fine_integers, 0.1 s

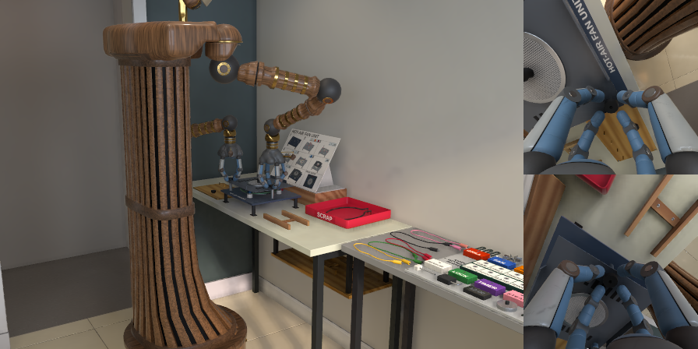R 445 -114 137, 0 0 -100, -96 28 0, 40, tips 0 -29 178, 30 0 179, 0 30 179, -30 0 179. L 371 138 137, 0 -1 -100, -98 -20 0, 40, tips 0 29 179, 29 0 179, 0 -30 178, -30 0 179. Base. Camera -1232 -2184 789, 60 77 -22, 79 -61 0
44502,-11426,13692,-18796,25147,-57,3974,0,-2918,17839,2968,-2,17879,20,3016,17906,-2973,21,17880,37150,13820,13694,24298,-19809,105,4002,0,2937,17861,2943,42,17874,19,-3025,17843,-2984,44,17877,0,0,0

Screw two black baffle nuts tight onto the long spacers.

44591,-11392,13739,-23721,20602,91,3975,0,-2969,17836,2963,7,17884,20,3020,17913,-3046,20,17921,37121,13839,13743,28033,-14246,111,4042,0,2868,17861,2952,41,17870,-56,-3098,17846,-2947,57,17829,6,-10,-2
